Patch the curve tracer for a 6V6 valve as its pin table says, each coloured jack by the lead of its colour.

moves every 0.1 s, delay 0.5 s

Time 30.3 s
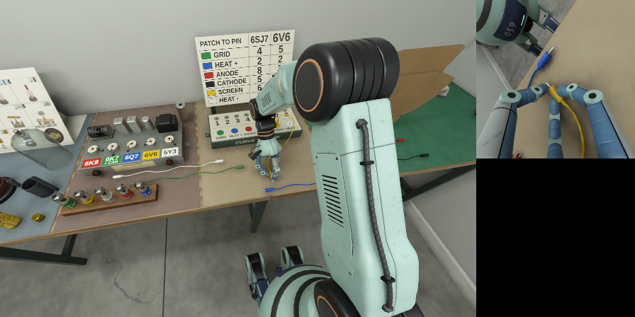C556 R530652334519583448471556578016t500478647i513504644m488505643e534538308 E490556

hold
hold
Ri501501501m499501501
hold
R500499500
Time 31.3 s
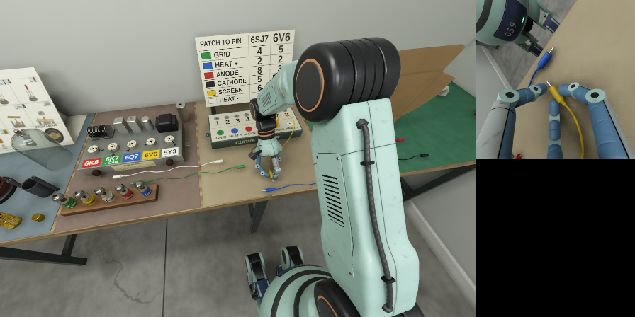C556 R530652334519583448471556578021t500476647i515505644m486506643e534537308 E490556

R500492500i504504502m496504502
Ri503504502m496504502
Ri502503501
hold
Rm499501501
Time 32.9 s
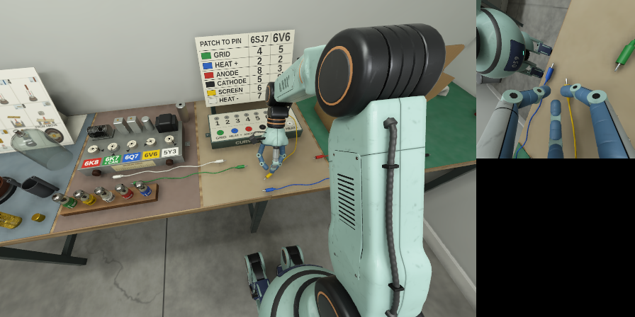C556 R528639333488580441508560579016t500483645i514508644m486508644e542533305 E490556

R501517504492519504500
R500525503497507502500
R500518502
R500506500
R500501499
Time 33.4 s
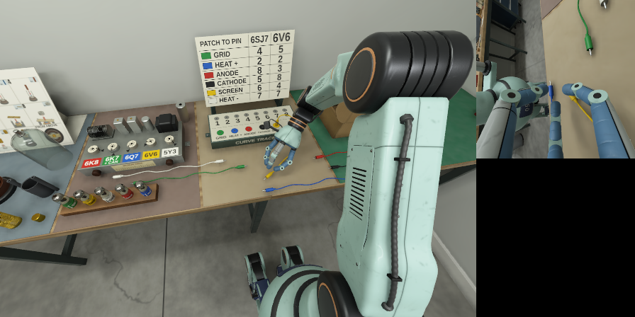C556 R528638335445564446544577546027t500478646i518510646m482511646e554536308 E490556

hold
R500501499
R502505496500498499500t500506498i492496497m508496497
R503509492500497500500t500502500i498499500m502499500
R502511494t500508497i490494495m510494495
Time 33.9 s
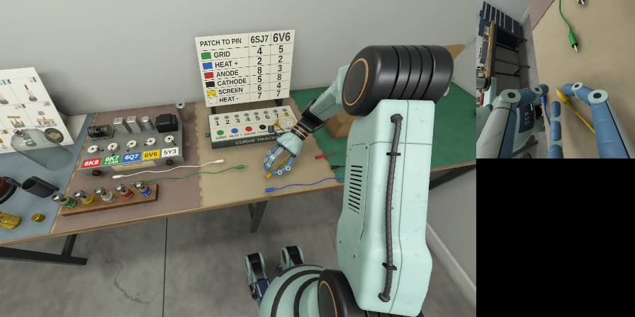C556 R528645336441561448546579541027t500478646i518510646m481511646e555541312 E490556

R501511498t500498501i502501501m498501501
R500509500t500498502i503502502
R500506500m495503503
R500503500
R500502500i502502501
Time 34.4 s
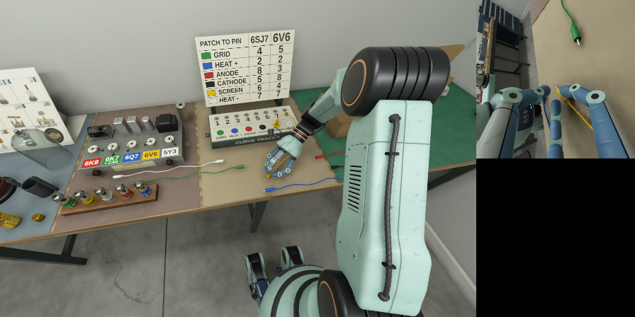C556 R529649334442561446545579542016t500483645i513508645m486508645e556542313 E490556

Ri502503501m497503501
Rm497504502
Ri490496500m510496499
Ri484492492m516492491
Ri486493492m515493491
Ri488498493m512497493
Ri489502495m511501495
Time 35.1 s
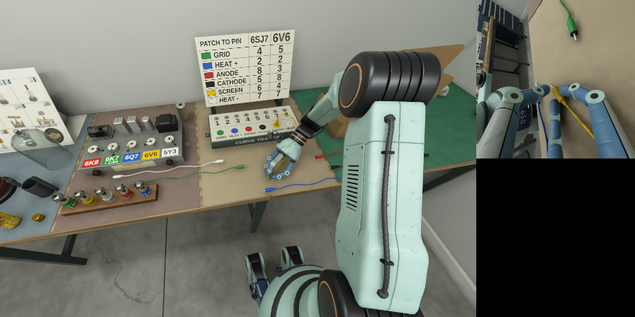C556 R529651334442561446545579542019t500481647i515507645m485507645e556544315 E490556

Rm510501496
hold
hold
hold
hold
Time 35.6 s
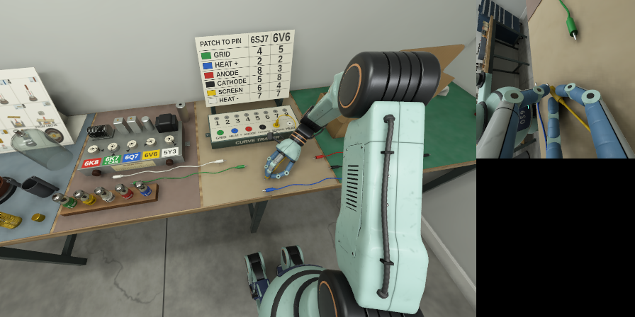C556 R529652334442561446545579542013t500481647i512502645m489502643e556544315 E490556

R500483509503497495500
R499467518507494490500
R495461528514490481500
R490465536519487474500
R484470541521487470500
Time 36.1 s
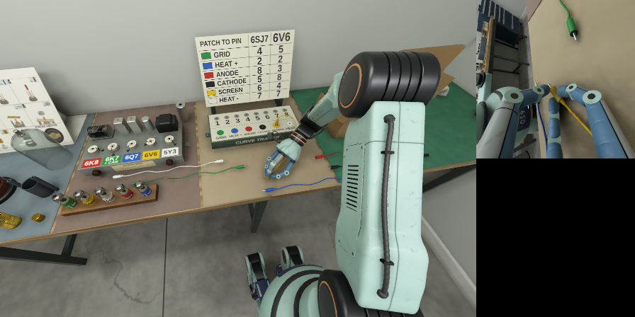C556 R529652334442561446545579542013t500481647i512504645m489503644e556544315 E490556

R481477544523489470500
R480481546526491471500
R480483547529493473500
R479483549531494476500
R478483552534495479500
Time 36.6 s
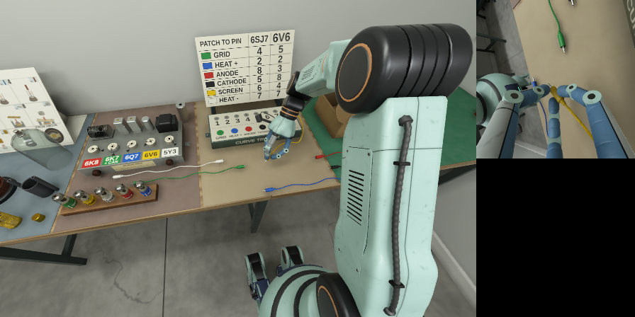C556 R526634350481589460558543569013t500481647i512504645m489503644e544531303 E490556

R477484554535496484500
R477487555534495488500
R479502553528494492500
R482518546521495495500
R490531529512497497500
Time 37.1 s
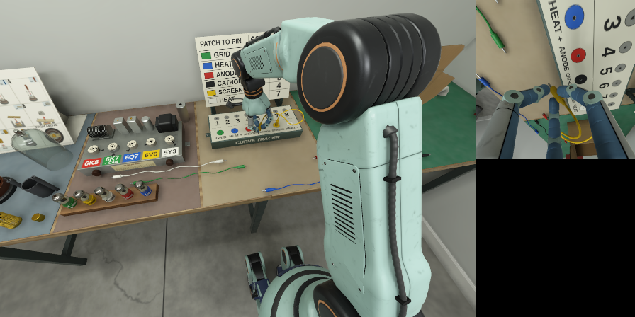C556 R516625378529595513553473581013t500481647i512504645m489503644e529529298 E490556

R496535512
R500523502
R502509499
hold
R501501500501500500500
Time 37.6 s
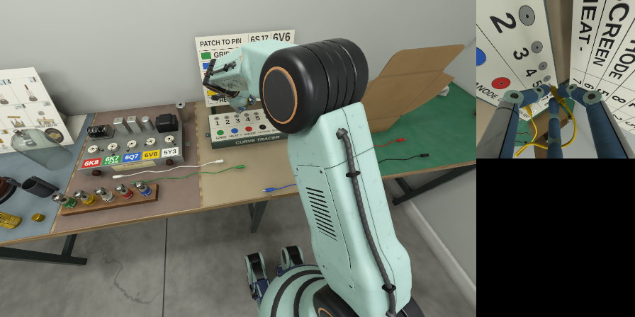C556 R506627404538575554541434563013t500481647i512505645m489503644e520539303 E490556

R500501500
hold
hold
R500502500498498499500
R500504499497497499500
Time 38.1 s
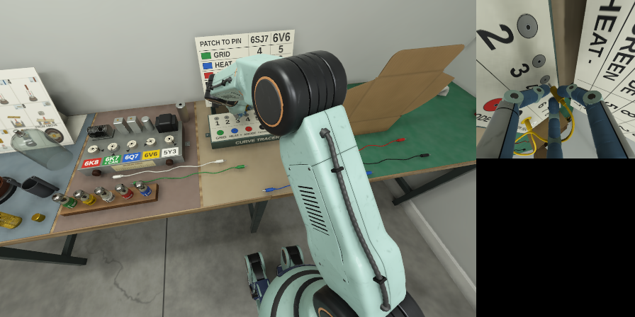C556 R506633405538574555540433562013t500481647i512505645m489503644e519541305 E490556

R500505499
R500504500
R500505500
R500506500
R500504500
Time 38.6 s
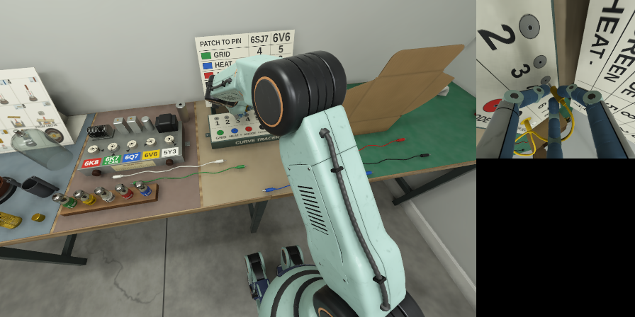C556 R506634405538575554538434565013t500481647i512505645m489503644e519541306 E490556

hold
R500501500
hold
hold
R501501501499500501500
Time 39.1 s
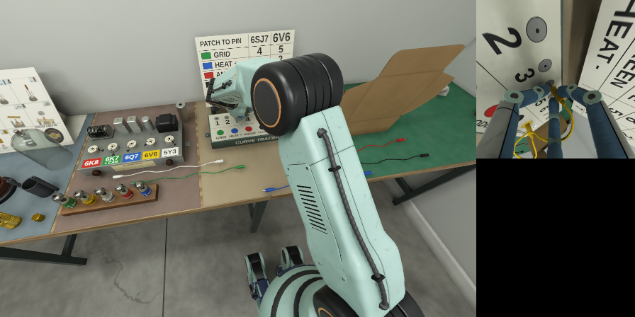C556 R506636405537575554538434565013t500481647i512505645m489503644e518542306 E490556

R501501501497501503500
R500503501
R500505500
R500506500
R500506500
R500506500
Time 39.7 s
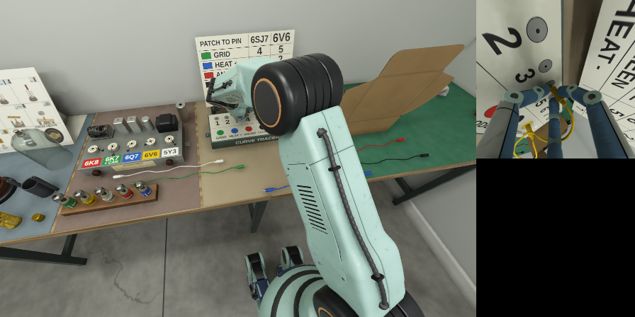C556 R506637405536577553540436566013t500481647i512505645m489503644e519543307 E490556

hold
hold
hold
R500502501i495498498m505499498
R500501500499500501500i499500500m501500500
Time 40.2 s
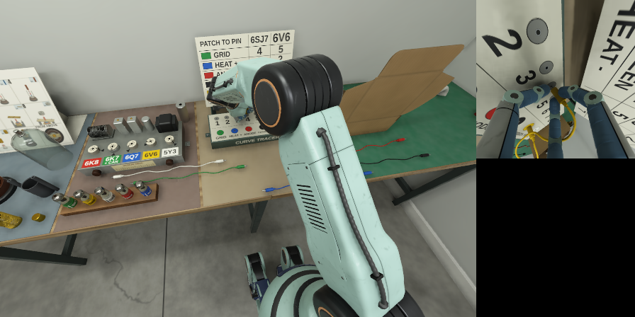C556 R506638405536577552541437566014t500481647i512507645m489504644e519543307 E490556

R501499501493501505500t500498500i502501500m498501500
R502498502487501509500t500495500i503502500m497502500
R503497504485501511500t500496500i503502500m497502500
R503496505484502512500i502502500
R503496505482502514500i502501500m498502501
R502497505483501514500i503501500m497503501
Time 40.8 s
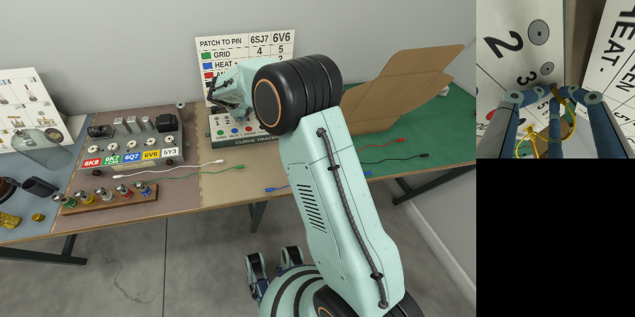C556 R506638405532583546544444570017t500480647i513508645m487505644e520543308 E490556

R501498503489500509500t500501500i503501501m497504502
Rm497503501
Ri502501501m498502501
hold
hold
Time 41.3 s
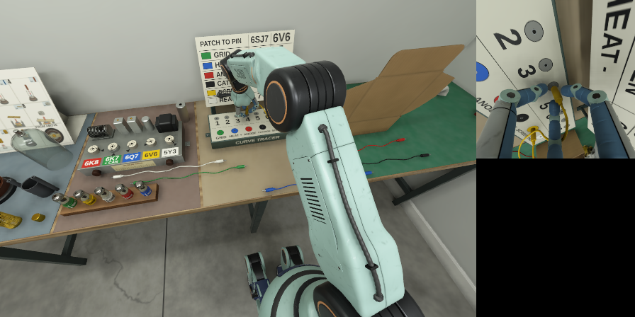C556 R507637406514597520555475580024t500477647i517510645m484507645e525550315 E490556

Rm499501500
Rt500506499i496498500m504498500
R501500501
Rt500505500i496498500
Rt500504500i496498500m504498500
Rt500504500i496498500m504498500
Rt500505500i496497500m504498500
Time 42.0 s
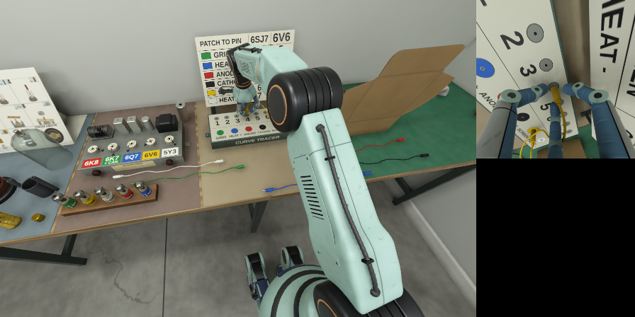C556 R507637406512598517555479581026t500479647i519511647m482510646e526552316 E490556

Rt500504500i496497500m504498500
Rt500499500i495497500m502499500
Rt500506497i492495496m508495496
Rt500518490i479488485m522488485
R500502500t500527484i469483474m531482475
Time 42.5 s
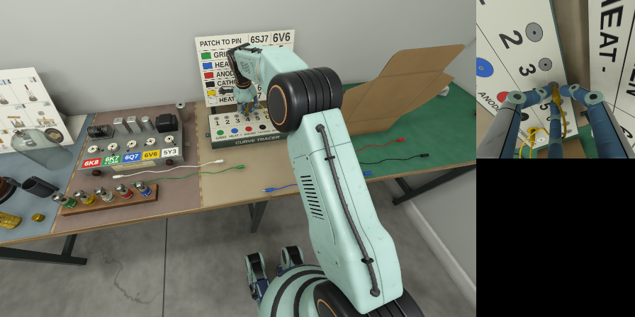C556 R507637407512598517555479581013t500486646i513508647m487507647e526552316 E490556

R500505500t500521488i475486481m526486481
R500508500t500521487i474485479m527485479
R500510500t500523485i471483476m530483476
R500512501t500526483i468482472m532481472
R501514501t500526482i467481470m533480470
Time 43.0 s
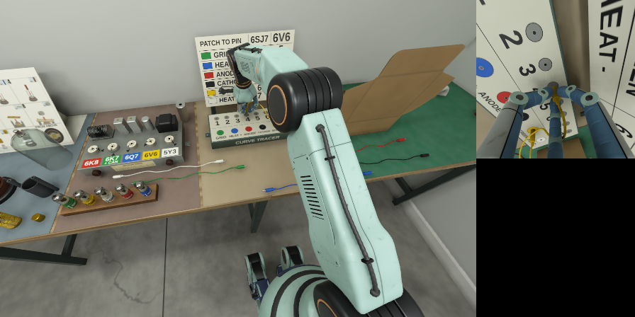C556 R507637407512598517555480581007t500489646i510505646m489506646e526552316 E490556

R501515500
R501515501
R501509501
R501504501
R501501501
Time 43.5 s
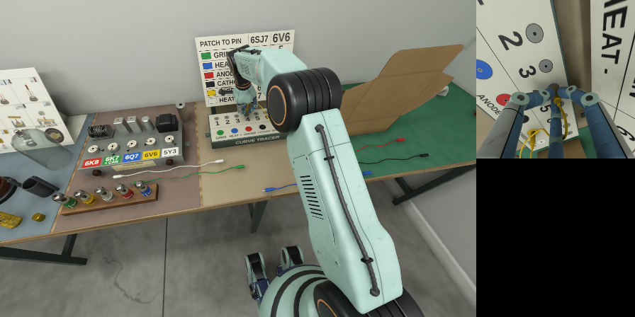C556 R507638407511598518555479581006t500491645i509506646m490507646e526553317 E490556

R501498501
R501498501
hold
hold
Rt500524484i470483474m530482474
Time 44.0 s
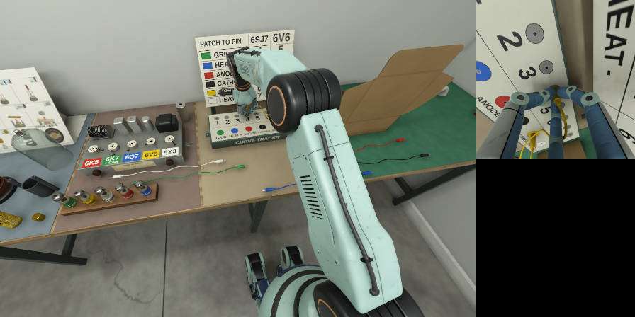C556 R507639407512598517555479581006t500491645i509506646m490507646e526553317 E490556

R501499500t500510493i484491488m517490488
Rt500494499i502501498m499500498
Rt500489501i509505500m492505500
R500497500t500489502i510507501m491506501
R500492500m492505502
R500478498t500498501i503502501m497502501
R500461496
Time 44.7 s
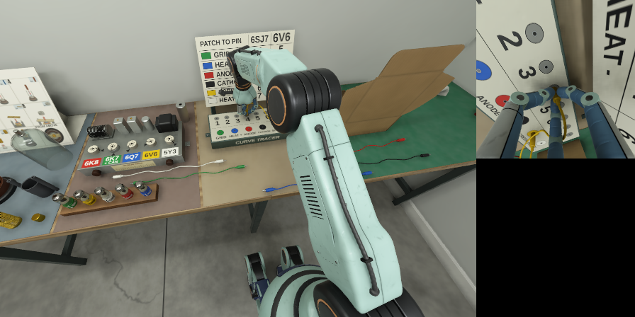C556 R507638406512598517555480581007t500489645i510505646m489506646e526553316 E490556

R500447493t500501500i499499500
R500438492m501500500
R501436491
R505438487
R516448475
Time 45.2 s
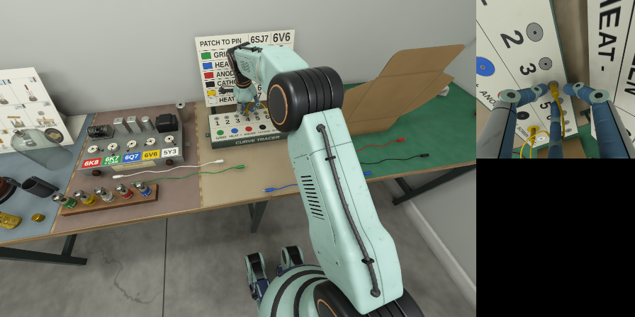C556 R507631406512598517555479581029t500478647i520511647m480511647e527549314 E490556

R527464463499501500500
R536485455496502501500
R540503452492503501500
R542512453488505503500
R543514452485507505500
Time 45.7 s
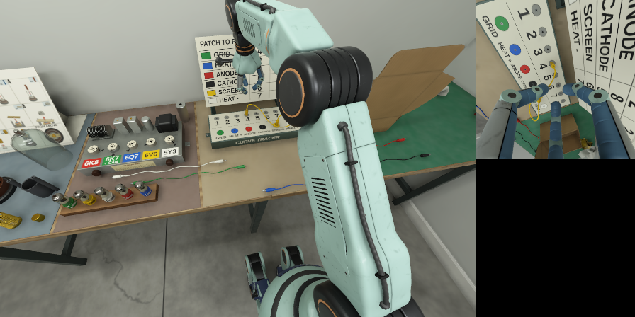C556 R509599400512598517555479581028t500478647i519511646m481511647e530535304 E490556

R544514452484509507500
R545515452484511508500
R546515454484513510500
R548515456485515512500
R550516457486518514500
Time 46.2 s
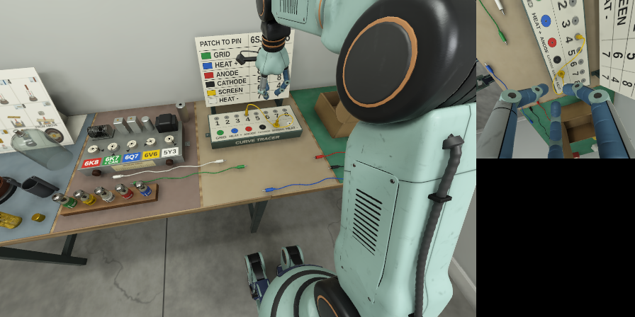C556 R529595375508600505561491579028t500478647i519511646m481511647e542518287 E490556

R552517458487520515500
R553518459489523516500
R554519461491525517500
R553523466493525518500
R551530475494524518500
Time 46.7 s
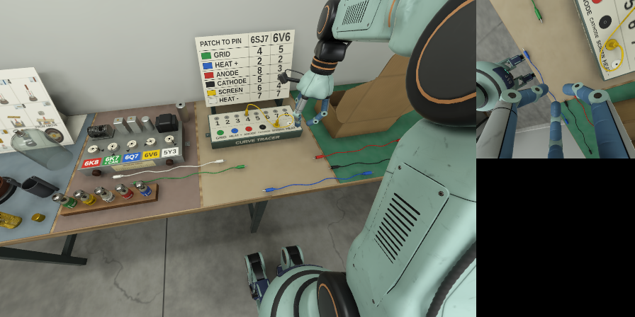C556 R554603349487597478576524561028t500478647i519511646m481511647e552514281 E490556

R542541496496518518500
R532550516499511518500
R521553531502504514500
R513551536504501510500
R507543532504500506500
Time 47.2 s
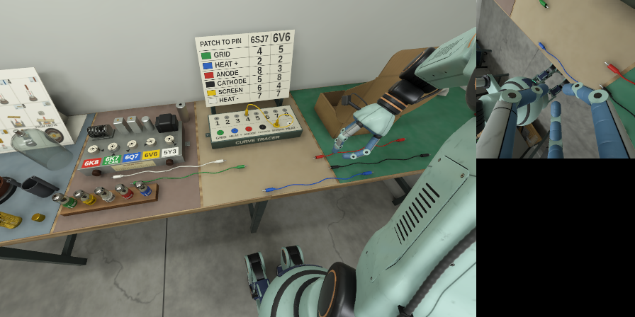C556 R581613329446581478579558518028t500478647i519511646m481511647e572519285 E490556

R505533526502500503500
R502519515
R500506506501500499500
hold
hold
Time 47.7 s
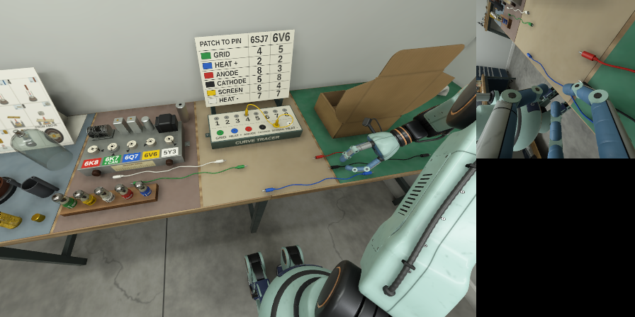C556 R594639340423562487562578507028t500478647i519511646m481511647e595546302 E490556

R500504495t500501500
R501509490500501500500t500506497i493496497m507496497
R501511493t500502500i498499500m502498500
R500511498t500507498i492496497m508495497
R499509500t500498501i502501501m498501501
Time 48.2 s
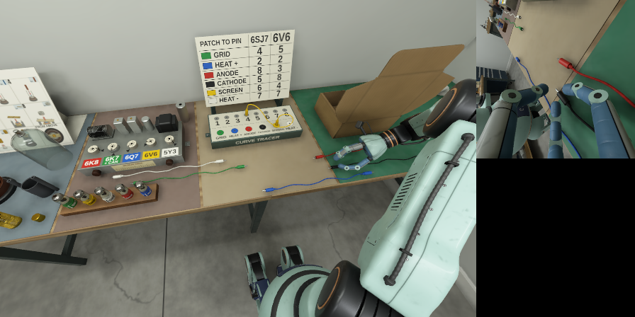C556 R596645345422562488561579509028t500478647i519511646m481511647e596551305 E490556

R500506500t500498501i502501501
R500503500
Rm498501501
Ri502502502
Rm498502502
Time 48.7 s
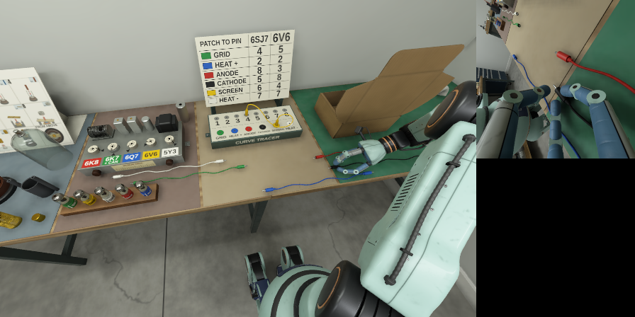C556 R596650343422561489561579508015t500484645i513508645m487508645e598553305 E490556

Ri491496500m509496500
Ri483491490m516492492
hold
R500500500i486496491m512496493
Ri488501494m511500495
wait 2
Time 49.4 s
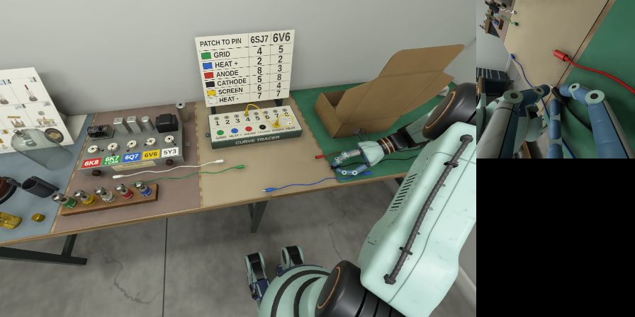C556 R596651343422562489561579508016t500481647i513506646m487506646e598553306 E490556

hold
hold
hold
R500481500500500498500
R500460500500499494500
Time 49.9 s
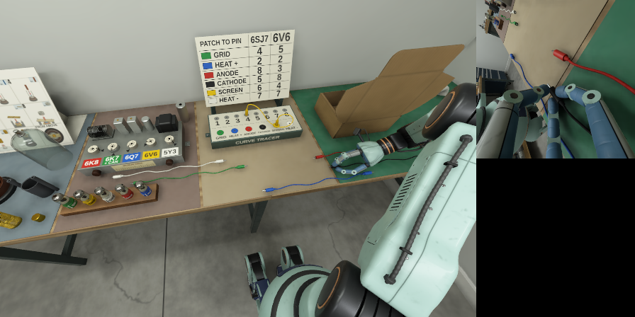C556 R596651343422562489561579508013t500481647i511503644m488503645e598553306 E490556

R499444500501498490500
R496437499501498486500
R489435498500497484500
R478439496499496484500
R461455494497492487500
R446471491494489489500
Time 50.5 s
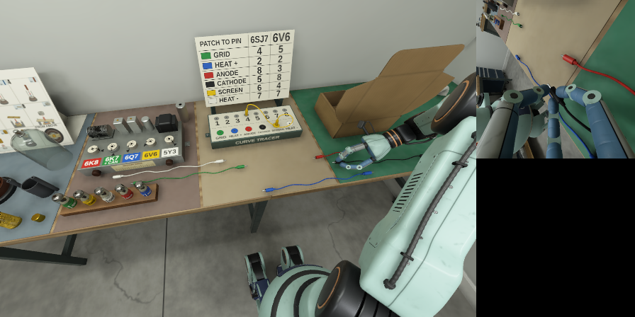C556 R596637343428568489567573510013t500481647i511503644m488503645e592542301 E490556

R438485490491487490500
R434493489491485490500
R433496489492483489500
R433496489494482488500
R432497488497481488500
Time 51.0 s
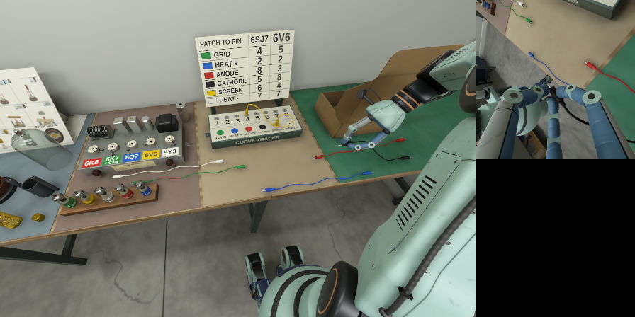C556 R580610340451584479583553517013t500481647i511503644m488503645e568520287 E490556

R433497488499481488500
R433496487502480488500
R432496487504480488500
R433497486507481489500
R434497487509481490500
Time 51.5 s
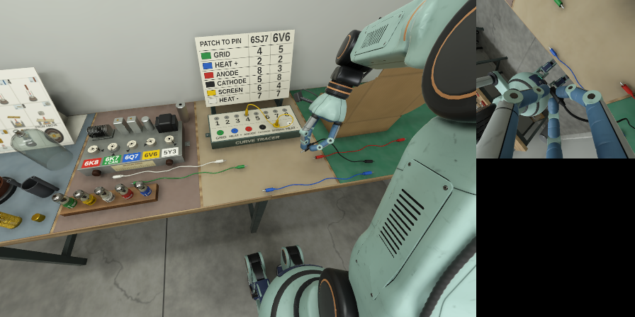C556 R545607332482589457585536539013t500481647i511503644m488503645e550514281 E490556

R434495488511483492500
R437494493513486494500
R459490514516495495500
R486486536519505495500
R513486549519514495500
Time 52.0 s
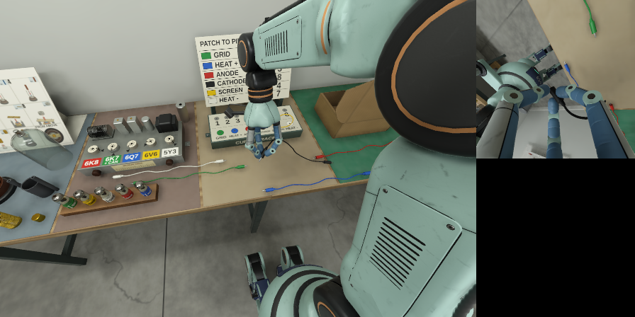C556 R509605326518592467570512571013t500481647i511503644m488503645e536513276 E490556

R529486553519518495500
R536487553519518494500
R538487553518518494500
R538487554518518494500
R538490554518517494500
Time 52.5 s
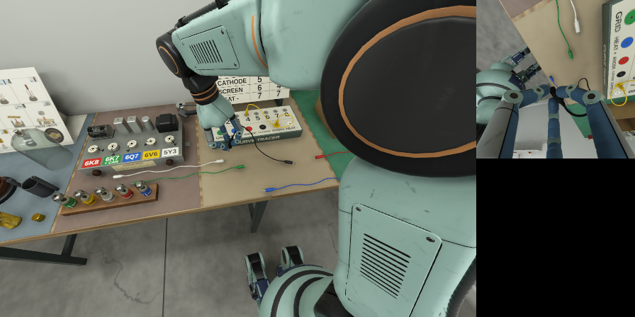C556 R494599337531595496568481571013t500481647i511503644m488503645e528515276 E490556

R537501552516516493500
R533516548512514492500
R523539534506510490500
R512557518500505488500
R504565506497502488500
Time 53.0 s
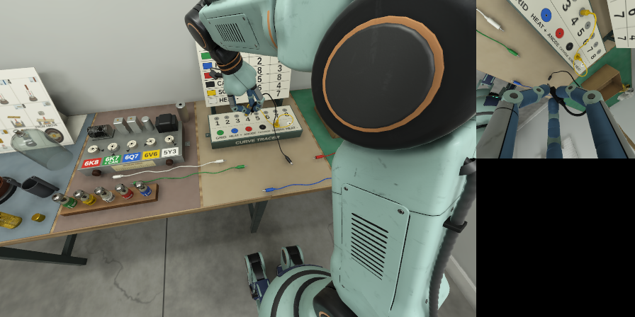C556 R513593367543589514583455534013t500481647i511503644m488503645e529519284 E490556

R501565502497501490500
R501556500498500494500
R501542501
R499523509500500499500
R497509516
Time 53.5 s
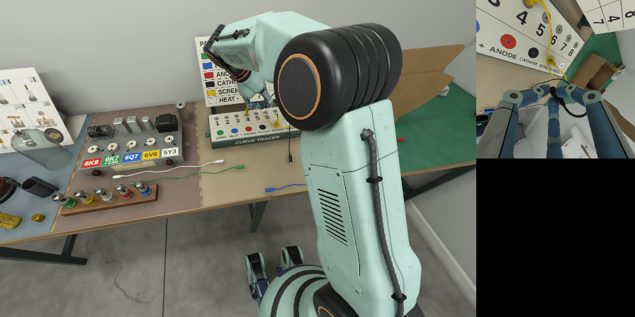C556 R523614382561578513576438517013t500481647i511503644m488503645e523534301 E490556

R498502513
hold
hold
hold
hold
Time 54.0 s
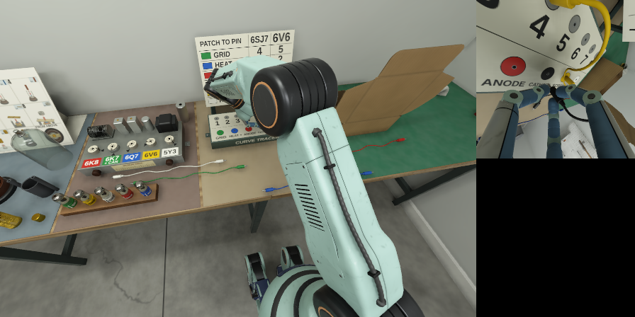C556 R523633386566574512572433518013t500481647i511503644m488503645e518547310 E490556

R499503500
R499505500
R499505500
R500505501500500501500
R500506500
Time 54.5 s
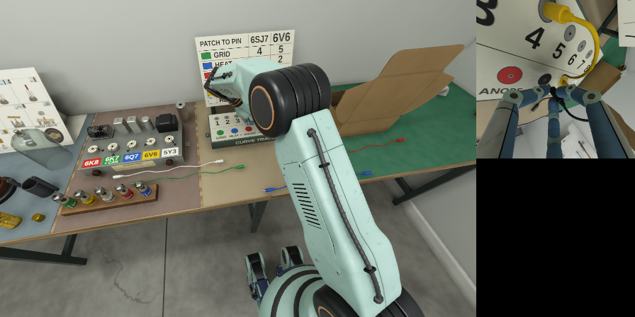C556 R523633387566575512572433518013t500481647i511503644m488503645e518548310 E490556

R500506500
R500504500
hold
hold
R501501500501502504500
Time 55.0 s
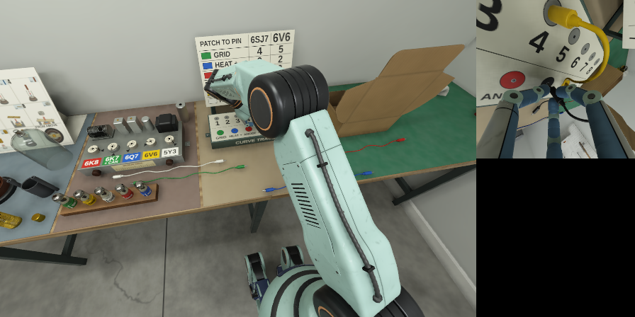C556 R523636387565575512573434518013t500481647i511503644m488503645e517549311 E490556

R502502500502504507500
R502503500502503505500
R501505500
R500506500
R500506501
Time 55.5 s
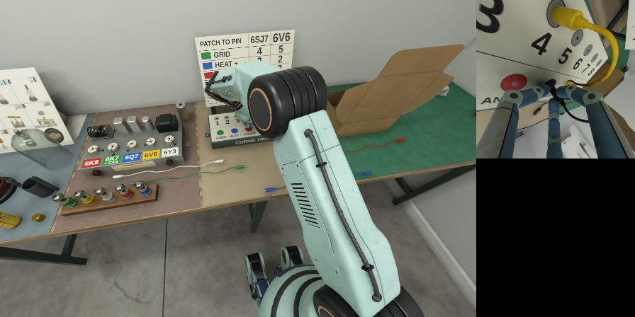C556 R523637387563576512575436517013t500481647i511504644m488504645e518549311 E490556

R500505500499500501500
hold
R501504501
hold
Ri491498496m509498497
